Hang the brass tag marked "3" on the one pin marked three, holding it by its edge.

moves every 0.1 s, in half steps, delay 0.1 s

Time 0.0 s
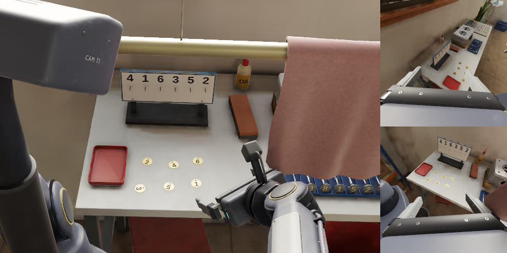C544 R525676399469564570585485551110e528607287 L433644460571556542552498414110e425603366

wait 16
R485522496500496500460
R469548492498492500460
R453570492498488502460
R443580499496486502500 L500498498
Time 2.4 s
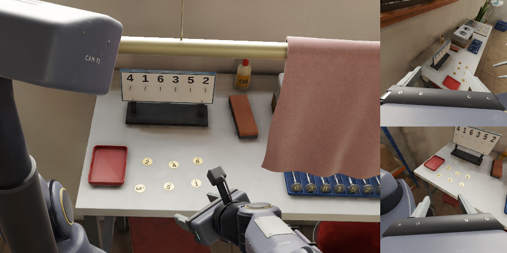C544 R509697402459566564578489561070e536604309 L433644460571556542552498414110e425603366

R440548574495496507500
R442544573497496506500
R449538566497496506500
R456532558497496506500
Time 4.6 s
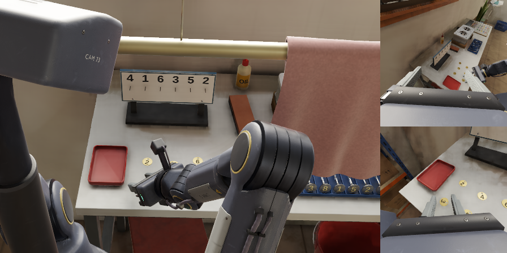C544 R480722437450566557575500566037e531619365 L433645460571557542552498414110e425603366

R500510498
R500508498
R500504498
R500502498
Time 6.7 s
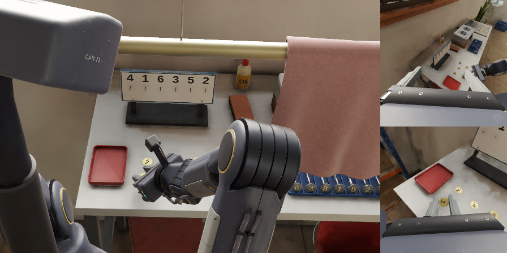C544 R481717440454564561568481571024e527616362 L433645460571556542551498414110e425603366

R528468545522502467500
R532470547522504467500
R532472547522504467500
R530472547522500467500
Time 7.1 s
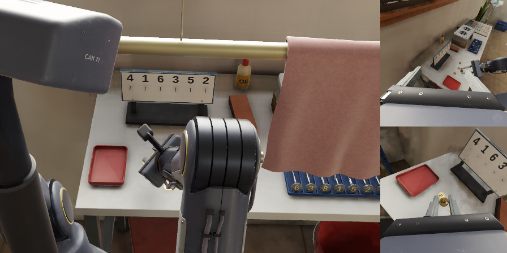C544 R487711450469563571560455566024e512613360 L433645460571556542552498414110e425603366

R530472547524496467500
R527474543525490469500
R525476539523486471500
R523478538521482473500
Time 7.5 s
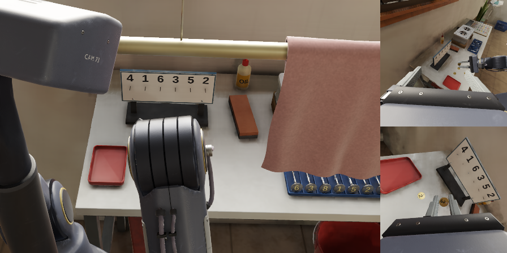C544 R493705460481556580544432558024e497615360 L433645460571556542552498414110e425603366

R518482534519478474500
R516484530517476476500
R515486528518474478500
R513488527516472478500
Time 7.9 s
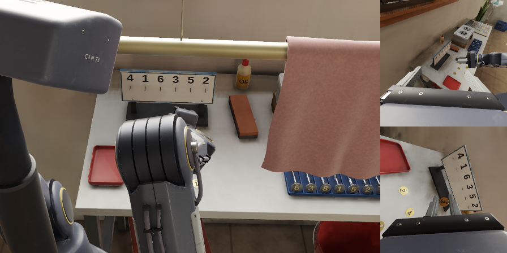C544 R497701468478548585521417552024e494618364 L433645460571556542552498414110e425603366

R511488525516470478500
R511488521516470480500
R511490521514470480500
R511488521514468480500
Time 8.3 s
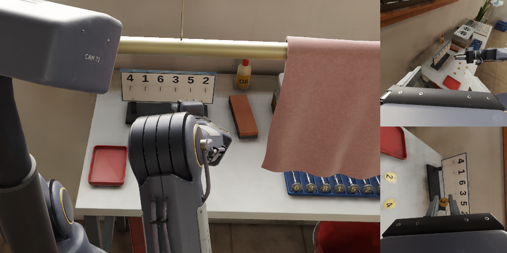C544 R499699473467543584497410544024e498622370 L433645460571556542552498414110e425603366

R508490519512470480500
R510490519514470480500
R508488519514470480500
R510490517512472482500
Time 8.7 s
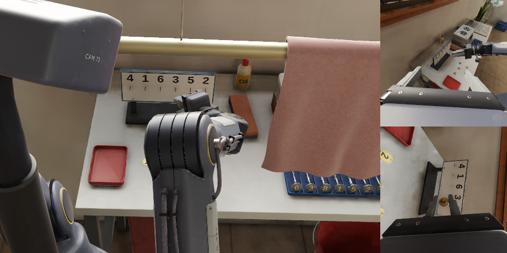C544 R501697478455541579474409532024e503626375 L433645460571556542552498414110e425603366

R508492515510478485500
R505494509507484489500
R503494506505488493500
Re499510508
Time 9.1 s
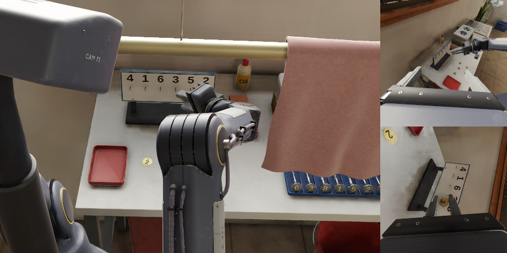C544 R503696482446541574459411520024e507630379 L433645460571556542552498414110e425603366

R502498500502498498500
hold
hold
hold
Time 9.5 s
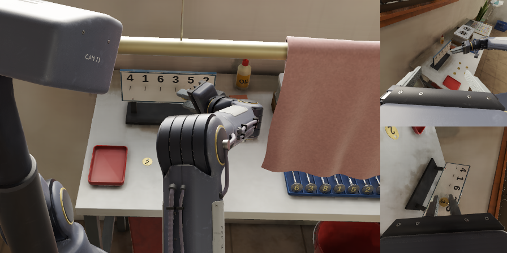C544 R503696483445541573457411517024e506631380 L433645460571556542552498414110e425603366

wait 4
R500496496
R499496494
hold
hold
hold
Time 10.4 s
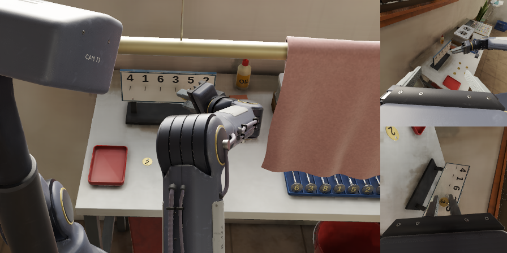C544 R503695482445541573457411517024e506630379 L433645460571556542552498414110e425603366

R490504503
R481510506
R475512509
R479510509
R481510510
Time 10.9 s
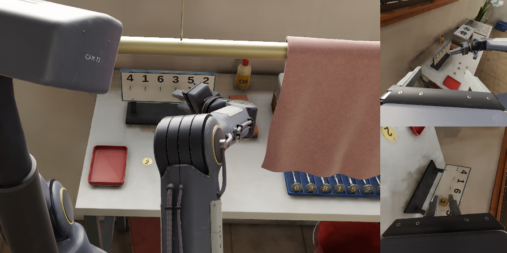C544 R500697484445541573457411517024e505632381 L433645460571556542552498414110e425603366

R487508510
R491504511
R495504513
R499502512
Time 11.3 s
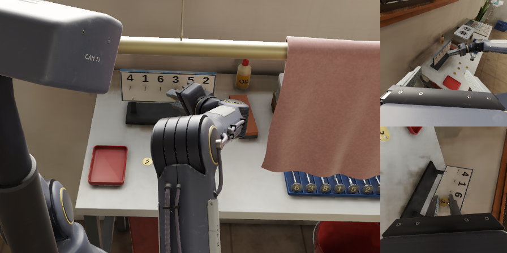C544 R496699487445541573457411517024e504634382 L433645460571556542552498414110e425603366

R501500510
R501500508
R499502508
R499502510
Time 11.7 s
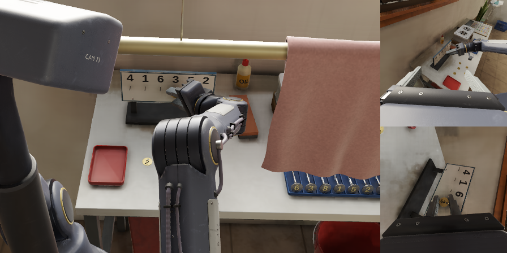C544 R496700489445541573457411517024e504636384 L433645460571556542552498414110e425603366

R499502512
R499502510
R501500506
R500500502
